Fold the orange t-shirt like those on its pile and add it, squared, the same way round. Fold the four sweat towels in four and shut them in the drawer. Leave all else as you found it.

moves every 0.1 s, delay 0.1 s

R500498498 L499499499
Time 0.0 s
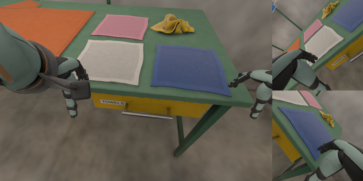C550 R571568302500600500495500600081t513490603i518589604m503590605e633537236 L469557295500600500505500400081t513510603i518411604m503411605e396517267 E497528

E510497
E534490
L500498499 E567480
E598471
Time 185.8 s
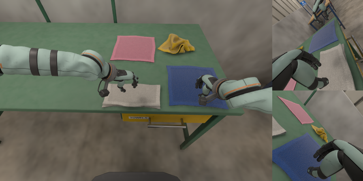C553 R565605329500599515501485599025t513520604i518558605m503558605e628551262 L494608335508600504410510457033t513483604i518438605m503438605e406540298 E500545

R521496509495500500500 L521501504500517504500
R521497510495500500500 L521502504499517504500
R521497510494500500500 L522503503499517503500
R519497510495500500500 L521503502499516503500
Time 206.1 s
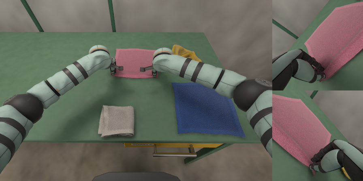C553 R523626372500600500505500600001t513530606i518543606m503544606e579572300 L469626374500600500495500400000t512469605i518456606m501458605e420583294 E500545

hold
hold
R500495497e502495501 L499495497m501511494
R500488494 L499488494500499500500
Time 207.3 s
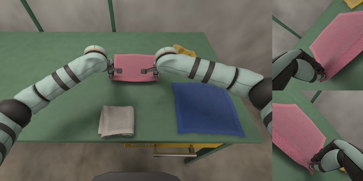C553 R523617359500600501502499600001t513530606i518543606m506544606e588569298 L469617360500600500497500400000t513469605i518456606m505457606e411584289 E500545

R500498499499500500500
hold
hold
hold
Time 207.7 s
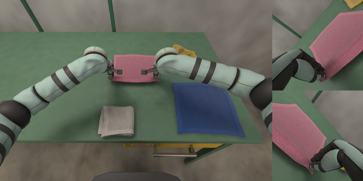C553 R523617359500600500502500600001t513530606i518543606m506544606e588569298 L469617360500600500498500400000t513469605i518456606m505457606e411584289 E500545

hold
L501498499
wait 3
R500499493 L500498492
R500498485 L500498484
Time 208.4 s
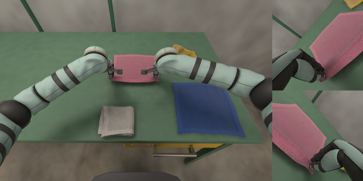C553 R523617359500600500502500600001t513530606i518543606m506544606e588569298 L470617360500600500498500400000t513469605i518456606m505457606e411584289 E500545

R500497478500499500500 L501497476500499500500
R500496473500498500500 L500496471
R501495471 L500495468500498500500
R500495469500499500500 L500495467
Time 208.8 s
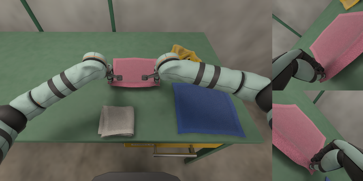C553 R523616349500600500501500600001t513530606i518543606m506544606e593569295 L470616349500600501499501400000t513469605i518456606m505457606e407587284 E500545

R500494468e509496496 L500494467499499500500e491501493
R500492468499499500500 L500492466499499500500
R500489469 L500490467
R500488469 L500488468
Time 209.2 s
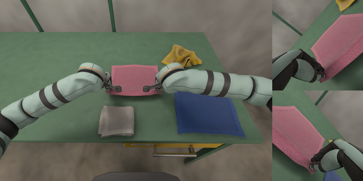C553 R523614335500600500499500600001t513530606i518543606m506544606e597567294 L470614335501600501501501400000t513469605i518456606m505457606e403588281 E500545

R500486471498500500500 L501485471498500501500
R500484474497500500500 L500484474496500501500
R500485480496500499500 L500485480496500500500
R500488486496500499500 L500487486496500500500
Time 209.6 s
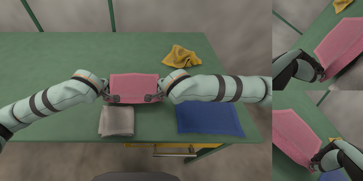C553 R524608323500600498499502600001t513530606i518543606m506544606e599563294 L470608323500600498501498400000t513469605i518456606m505457606e401586282 E500545

R500492492 L500492492
hold
hold
hold
